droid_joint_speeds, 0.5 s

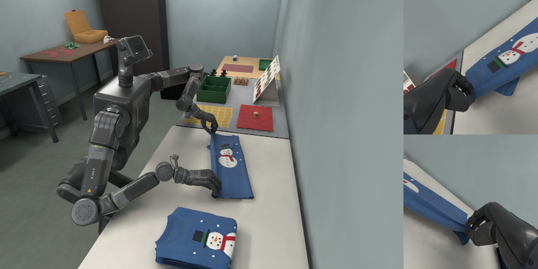R joints 0 46 1 133 -164 47 -146, 488 -289 42, 56 6 -82, 82 8 57, 0, tips 16 45 122, 21 59 126, 4 57 125, -12 51 122, -27 53 109. L joints 105 42 -109 139 -146 91 -71, 437 133 49, 21 2 -98, -97 -10 -21, 0, tips 16 -44 122, 19 -59 125, 4 -57 125, -12 -53 122, -28 -54 109. Torso joints 182. Base. Camera 511 -1007 747, -9 84 -53, 99 11 1

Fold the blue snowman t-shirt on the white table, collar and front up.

[-0.17, 0.01, 0.09, 0.07, 0.02, 0.00, 0.00, 1.00, 0.000, 0.000, 0.000, 0.000, 0.000, 0.000, 0.000, 0.000, 0.000, 0.000, 0.000, 0.000, 0.000, 0.000, 0.000, -0.05, -0.02, -0.03, 0.05, -0.02, 0.04, 0.06, 1.00, 0.000, 0.000, 0.000, 0.000, 0.000, 0.000, 0.000, 0.000, 0.000, 0.000, 0.000, 0.000, 0.000, 0.000, 0.000, -0.001, 0.000, 0.000, 0.000]
